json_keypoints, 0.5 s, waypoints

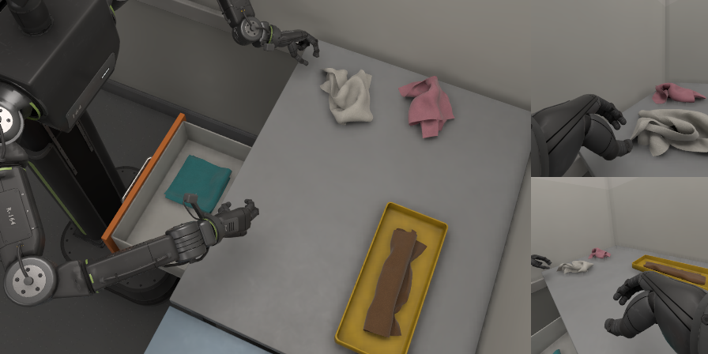R 514 -65 1002, -30 64 -71, 91 42 0, 30, tips 13 18 105, 20 61 105, 5 61 105, -8 34 55, -18 33 50. L 483 466 925, 65 -7 -76, -44 -85 -29, 23, tips 13 -22 104, 19 -58 105, 5 -58 105, -8 -34 56, -17 -33 50. Base. Camera 806 -534 2172, -20 42 -88, 91 41 -1
{"right": {"points": [550.1, -141.5, 1086.8, 491.4, -75.3, 1001.8, 536.9, -54.0, 1001.9], "thumb": [12.8, 18.0, 104.5], "index": [19.8, 60.7, 105.3], "middle": [5.5, 61.1, 105.1], "ring": [-8.1, 34.3, 55.4], "little": [-18.0, 33.0, 49.9]}, "left": {"points": [404.8, 475.0, 1015.7, 473.2, 447.5, 918.5, 492.2, 484.5, 931.1], "thumb": [12.6, -21.6, 104.0], "index": [19.5, -57.5, 105.3], "middle": [5.3, -57.7, 104.9], "ring": [-8.2, -34.2, 55.8], "little": [-17.5, -33.2, 49.6]}, "base": [0.0, 0.0, 0.000]}

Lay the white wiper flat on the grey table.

{"right": {"points": [550.1, -141.5, 1086.8, 491.4, -75.4, 1001.8, 536.8, -54.1, 1001.9], "thumb": [12.8, 18.2, 104.5], "index": [19.4, 60.9, 104.9], "little": [-17.8, 33.0, 50.0]}, "left": {"points": [390.5, 473.1, 990.8, 474.4, 459.4, 903.3, 483.8, 499.9, 916.9], "thumb": [12.7, -21.4, 104.1], "index": [19.5, -57.7, 105.3], "middle": [5.3, -58.1, 105.0], "ring": [-8.2, -34.2, 56.0], "little": [-17.2, -33.2, 49.1]}, "base": [0.1, 0.0, 0.000]}
